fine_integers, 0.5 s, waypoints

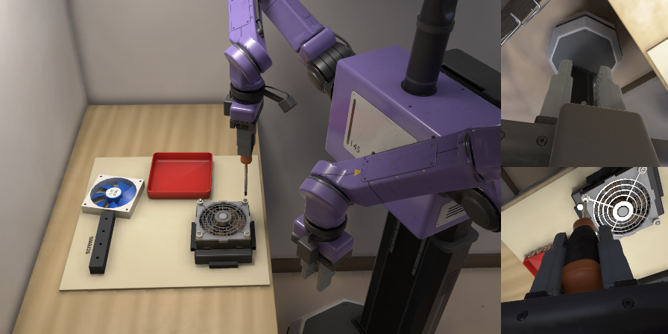R 335 -174 240, 0 -1 -100, 67 74 -1, 30. L 370 158 183, 0 0 -100, 24 -97 0, 27. Camera 783 638 948, -38 -67 -64, -88 48 2
33513,-17368,24045,-11353,-29285,163,2984,37008,15755,18288,-31177,-3842,1,2652

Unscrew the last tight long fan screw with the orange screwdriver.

33528,-17360,22402,-4193,-31146,166,2023,37026,15753,18282,-31175,-3870,3,2652
